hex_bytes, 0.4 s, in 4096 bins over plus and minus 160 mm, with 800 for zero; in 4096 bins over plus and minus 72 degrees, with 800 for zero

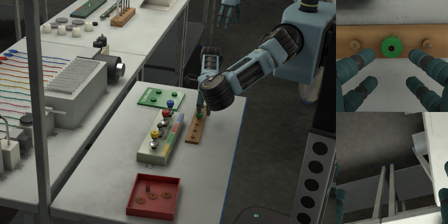R 303 696 2149, 0 100 0, -48 0 -88, 112, tips 19 -66 131, 19 66 131, -19 66 131, -19 -66 131. L 196 921 1758, 0 100 0, 23 0 97, 35, tips 19 26 131, 19 -26 131, -19 -25 131, -19 25 131. Base. Camera 981, 3 47 88, 100 -6 0

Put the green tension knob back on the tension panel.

8008008008008008000008008008008008008008008008008008008008067F88D5800800800AE7800800800800800800800800800800800800800800800
